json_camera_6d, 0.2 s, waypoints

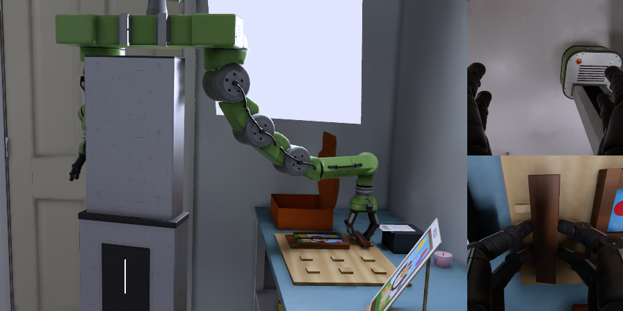R 451 283 1754, -3 99 15, -100 -2 -4, 24, tips 18 -20 146, 18 20 146, -18 20 146, -18 -20 146. L -544 88 1896, -3 99 14, 97 6 -23, 126, tips 18 74 147, 18 -74 147, -18 -74 147, -18 74 147. Base. Camera 560, 3 -99 -14
{"right": {"position": [0.451, 0.283, 1.754], "rotation": [0.041, 0.148, -0.988, -0.999, -0.021, -0.045], "gripper": 0.024, "thumb": [0.018, -0.020, 0.146], "index": [0.018, 0.020, 0.146], "middle": [-0.018, 0.020, 0.146], "ring": [-0.018, -0.020, 0.146]}, "left": {"position": [-0.544, 0.088, 1.896], "rotation": [0.232, -0.132, 0.964, 0.972, 0.062, -0.225], "gripper": 0.126, "thumb": [0.018, 0.074, 0.147], "index": [0.018, -0.074, 0.147], "middle": [-0.018, -0.074, 0.147], "ring": [-0.018, 0.074, 0.147]}, "base": [0.000, 0.000, 0.000]}

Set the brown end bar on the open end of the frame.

{"right": {"position": [0.452, 0.276, 1.754], "rotation": [0.041, 0.148, -0.988, -0.999, -0.008, -0.043], "gripper": 0.010, "thumb": [0.018, -0.011, 0.143], "index": [0.018, 0.007, 0.141], "middle": [-0.018, 0.008, 0.142], "ring": [-0.018, -0.007, 0.142]}, "left": {"position": [-0.545, 0.088, 1.896], "rotation": [0.232, -0.133, 0.964, 0.972, 0.061, -0.226], "gripper": 0.126, "thumb": [0.018, 0.074, 0.147], "index": [0.018, -0.074, 0.147], "middle": [-0.018, -0.074, 0.147], "ring": [-0.018, 0.074, 0.147]}, "base": [0.000, 0.000, 0.000]}
